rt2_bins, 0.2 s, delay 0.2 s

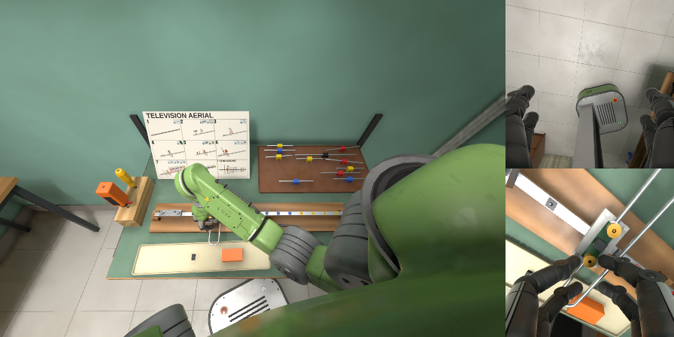R 390 -7 81, -6 -2 -100, 24 -97 0, 20, tips 19 -18 147, 18 18 147, -18 18 147, -18 -17 146. L 19 541 134, 0 0 -100, 96 -28 0, 126, tips 18 74 147, 18 -74 147, -18 -74 147, -18 74 147. Base. Head -25 55. Camera 96 -29 773, 52 -24 -82, -42 -91 0

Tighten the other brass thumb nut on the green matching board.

0 128 128 128 128 128 127 255 128 129 127 128 125 127 128 126 127 128 131 126 128 128 128 128 128 128 0 128 128 128 128 128 128 128 128 128 128 128 128 128 128 128 128 128
